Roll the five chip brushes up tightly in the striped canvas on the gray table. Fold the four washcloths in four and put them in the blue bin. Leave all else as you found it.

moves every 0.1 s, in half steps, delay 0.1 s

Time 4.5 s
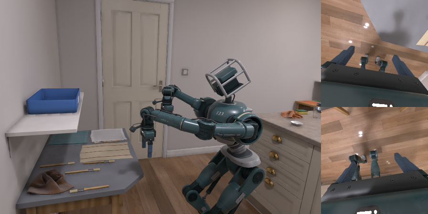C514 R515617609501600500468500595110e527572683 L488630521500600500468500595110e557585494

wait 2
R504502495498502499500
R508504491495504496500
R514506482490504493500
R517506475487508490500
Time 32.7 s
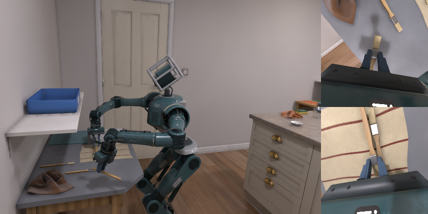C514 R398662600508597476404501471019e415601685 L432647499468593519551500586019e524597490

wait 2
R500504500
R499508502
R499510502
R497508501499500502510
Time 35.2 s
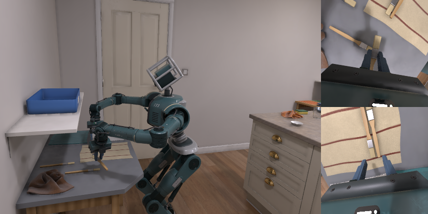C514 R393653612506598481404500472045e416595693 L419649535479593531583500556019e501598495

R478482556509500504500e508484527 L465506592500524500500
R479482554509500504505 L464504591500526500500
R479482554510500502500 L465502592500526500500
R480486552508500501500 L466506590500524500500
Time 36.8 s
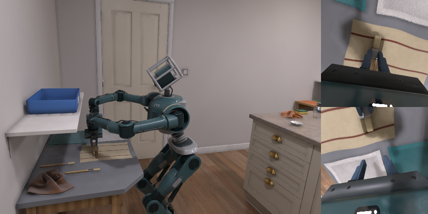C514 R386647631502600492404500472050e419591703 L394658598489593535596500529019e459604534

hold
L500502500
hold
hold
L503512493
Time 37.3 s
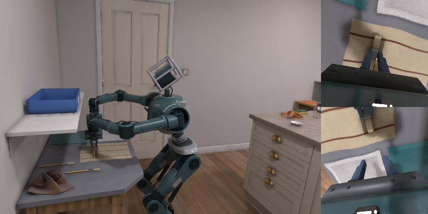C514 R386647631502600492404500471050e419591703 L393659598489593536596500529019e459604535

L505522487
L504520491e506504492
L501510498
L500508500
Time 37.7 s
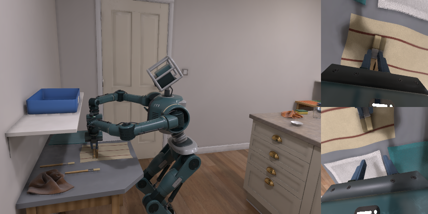C514 R386647631502600492404500472050e419591703 L394662597489593536596500529019e460606533

L500510500
hold
hold
hold
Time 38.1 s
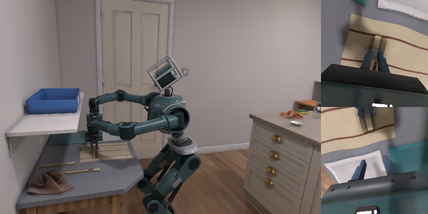C514 R386647631502600492404500472050e419591703 L394662597489593536596500529019e460605533

hold
hold
L500504500
L500500500500500500510
L500500500
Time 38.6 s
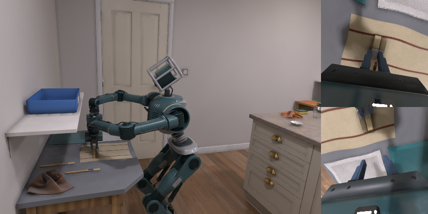C514 R386647631502600492404500472050e419591703 L394662597489593536596500529019e460605533

hold
hold
hold
hold
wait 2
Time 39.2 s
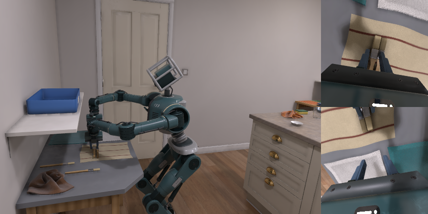C514 R386647631502600492404500472050e419591703 L394662597489593536596500529029e460605533

L502486496
L502474494500500500503
L501466492
L502470490500498500500
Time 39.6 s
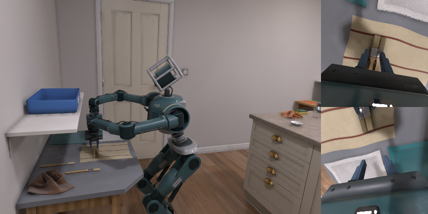C514 R386647631502600492404500471050e419591703 L394658596489593536596500529032e460604532

L506478475500488500500
L513490460501476498500
L512496451499468497500e528484455
L513498449498468499503
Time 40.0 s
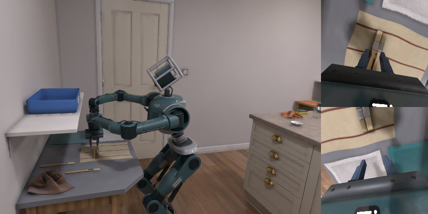C514 R386647631502600492404500471050e419591703 L396654590485593534592500540032e463602527

L512496451500468500500
L513496449500468500500
L513496449498468499500
L513496449498468499500
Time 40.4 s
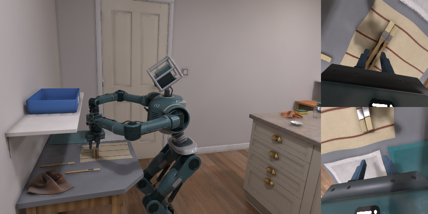C514 R386647631502600492404500472050e419591703 L399654580478593530581500558035e469599518

L513496449500468500500
L513496449500470500500
L515496450499470497500e529488473
L515498450499468497500e528486475
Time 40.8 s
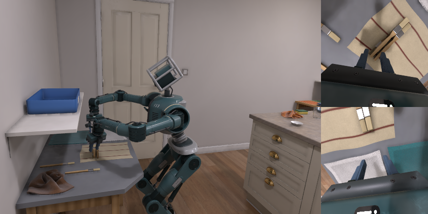C514 R386647631502600492404500472050e419591703 L402653568471593523563500577035e476598511

L516496448498468499500e531488474
L513498449500468500503e530494476
L511500453500468500500
L510506456500466500500
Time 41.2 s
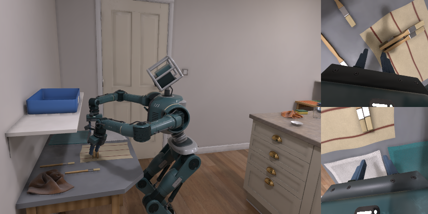C514 R386647631502600492404500471050e419590703 L405652557467593516543500590038e482595506

L509506458498466499500
L507508457499466497500
L506508459501466498500
L508508460500466500500
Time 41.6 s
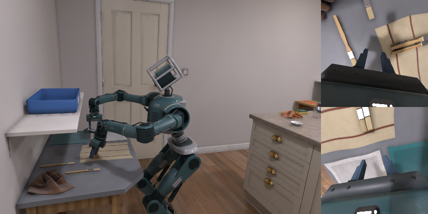C514 R386647631502600492404500472050e419590703 L407653548465594507519500598038e487595503

L511506459500466500500
L509506458501466498500
L509508458499466497500e509496493
L509508458498466499503e511494494
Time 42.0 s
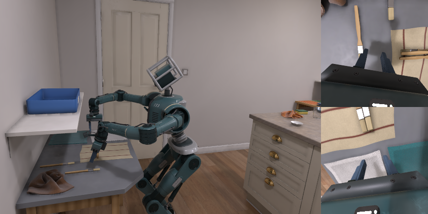C514 R386647631502600492404500472050e419590703 L409655539465594498493499600038e490596501

L509506458500466500500e511496494
L509506463500468500500
L505506474500480500500
L500508489
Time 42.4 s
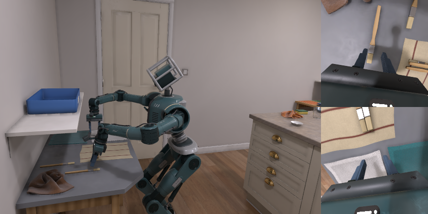C514 R386647631502600492404500471050e419591703 L411656531467594490470500595041e492595499

L497510497
L498508499
hold
L500502500
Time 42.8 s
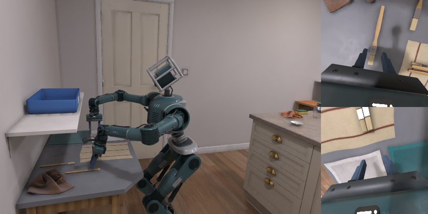C514 R386647631502600492404500472050e419590703 L411658530467594489469500595041e493596499

hold
hold
L499508497500500500495
L497518497
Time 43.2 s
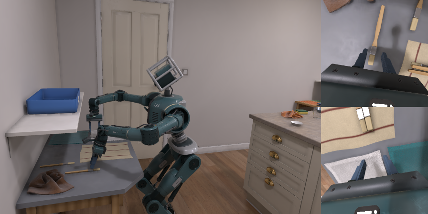C514 R386647631502600492404500471050e419590703 L411658530467594490469500595041e493596499

L495522496
L495522496500498500495
L498520499
L500516500500500500500
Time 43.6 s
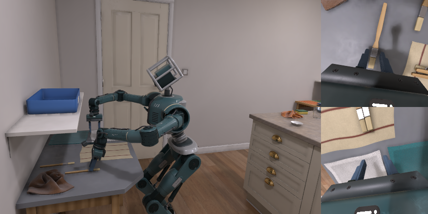C514 R386647631502600492404500472050e419590703 L410663529467594489468500595031e492598500

hold
L500502500
L500500500500500500495
hold
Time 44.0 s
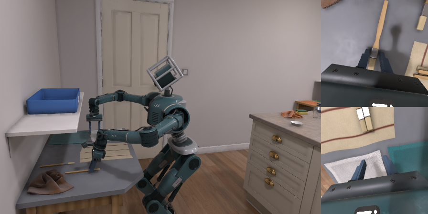C514 R386647631502600492404500471050e419590703 L410665529467594489469500595027e492599500

L500500500500500500495
hold
L500500500500500500495
hold
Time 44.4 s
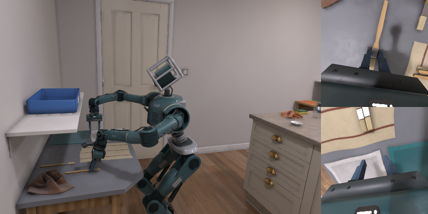C514 R386647631502600492404500472050e419590703 L410665529467594489469500595019e492599500

hold
hold
L500500500500500500495
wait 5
L503480503
L504460506
L503450508
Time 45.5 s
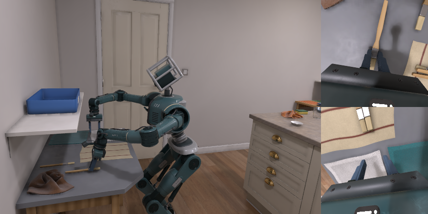C514 R386647631502600492404500471050e419590703 L410662530467594489469500595019e492599500

L503456508500502500500
L499472517500514500500
Re500500500 L496488529500524500500e494488504
L497496533500530500500
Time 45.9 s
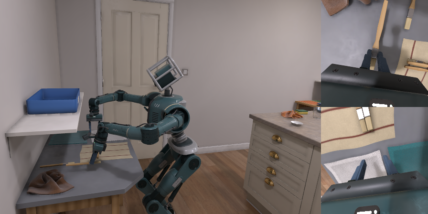C514 R386647631502600492404500472050e419590703 L410654533467594492475500597019e493595499

L497496533500532500500
L497496533500532500500
L497496533500532500500
L497496533500532500500
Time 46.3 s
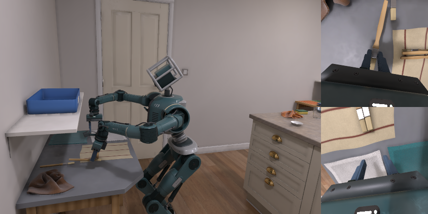C514 R386647631502600492404500472050e419590703 L410653540466594499498500600019e491595500

L496496535500532500500
L497496533500532500500
L499496534500530500500
L499496534500530500500
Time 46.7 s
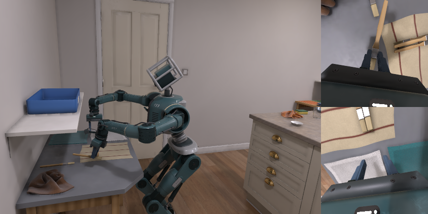C514 R386647631502600492404500472050e419590703 L409652547466594507522500598019e489595501

L497494533500532500500
L497494532500532500500
L499496532500532500500
L497502533500532500500e483498510
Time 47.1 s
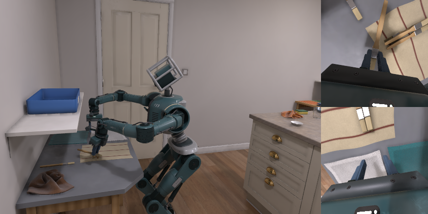C514 R386647631502600492404500471050e419590703 L408651554469594515544500590019e486595503

L494504534501534498500
L493506536500534500500
L493508536500534500500
L493506536500534500500
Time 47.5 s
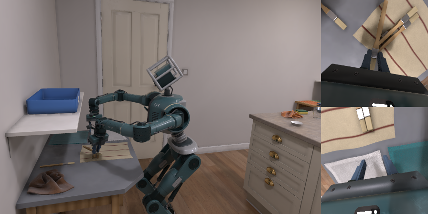C514 R386647631502600492404500471050e419590703 L407652562474594522565500576019e482596506

L494504534500534500500
L496504535500534500500
L496506535502534501500
L494506534502536501500
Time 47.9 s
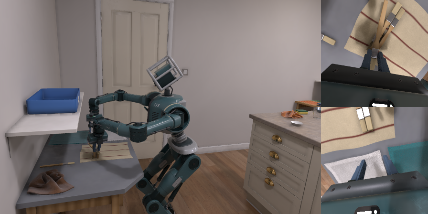C514 R386647631502600492404500471050e419590703 L406653568480594527580500560019e477598510

L494506534500536500500
L496506535500534500500e470500529
L497506533500532500500
L496508520500520500500
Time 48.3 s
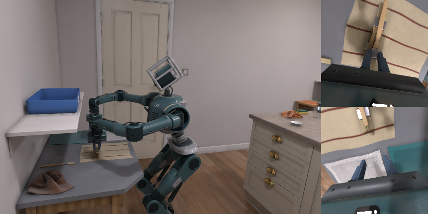C514 R386647631502600492404500472050e419590703 L405655577488594532594500534019e472599515

L498514510
L499518502
L499516502
hold
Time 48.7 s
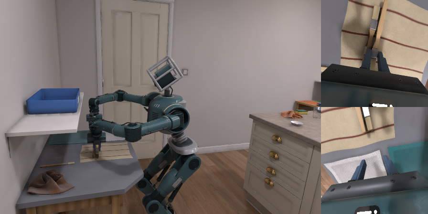C514 R386647631502600492404500472050e419591703 L404658579491594533596500528019e470601518

L500502500
hold
hold
L501504498
L502506496
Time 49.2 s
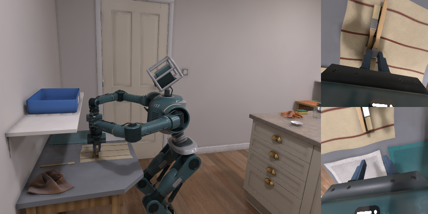C514 R386647631502600492404500472050e419591703 L404658579490594533596500529019e470601518

L503508497
L503508497500500500510
L501506498500500500508
hold
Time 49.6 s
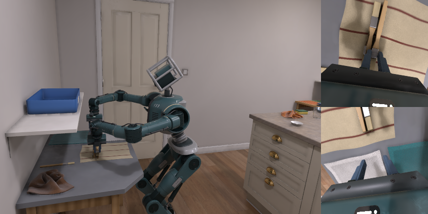C514 R386647631502600492404500471050e419591703 L405660578490594533596500529024e471602517

L500500500
hold
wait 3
L501488498500500500503
L502478494500500500505
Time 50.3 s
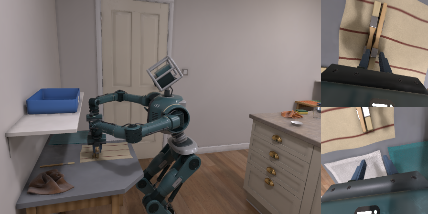C514 R386647631502600492404500472050e419591703 L405660578490594533596500529027e471602517

L503472493
L499474493500498500500
L489482489502488501500
L481494483501476503500
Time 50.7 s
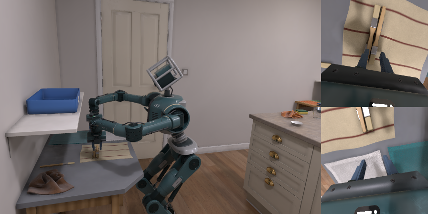C514 R386647631502600492404500472050e419591703 L405655577490594533596500529032e471600516

L479500478501468503500
L476500479504468502503
L476500479504468502500e504496495
L476502479503468503500e504494495
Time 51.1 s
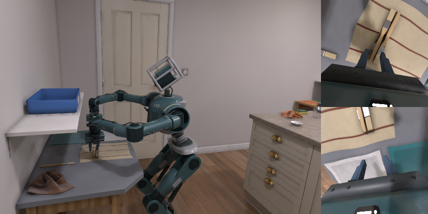C514 R386647631502600492404500472050e419591703 L400654572481593531586500550035e473600515

L476500479501468503500e504490495
L477502477501468503500
L476500479503468503500
L477498477503468503500
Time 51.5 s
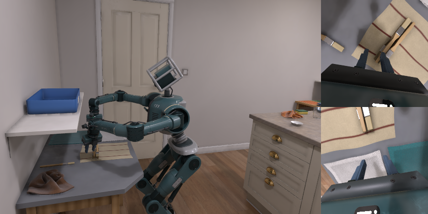C514 R386647631502600492404500471050e419591703 L395654568472592527572501570035e473599514

L479500478504468502500
L477500477504468502500
L476500479501468503500
L478500480501470503500
